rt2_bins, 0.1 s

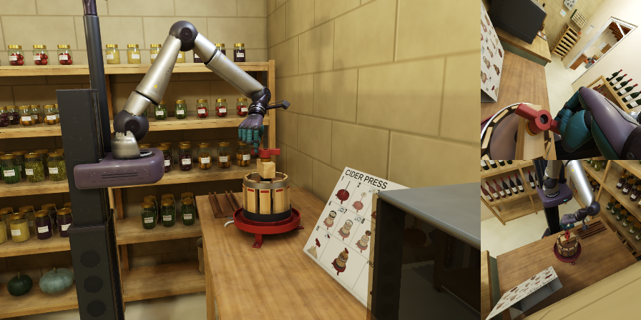R 471 -62 305, -8 -15 -99, -50 -85 17, 0, tips 21 44 80, 19 41 122, 6 44 75, -10 40 67, -22 39 59. Base. Camera 199 -1204 515, 19 96 -20, 98 -20 -3

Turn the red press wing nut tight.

0 139 135 127 128 128 128 255 128 128 128 128 128 128 128 128 128 128 128 128 128 128 128 128 128 128
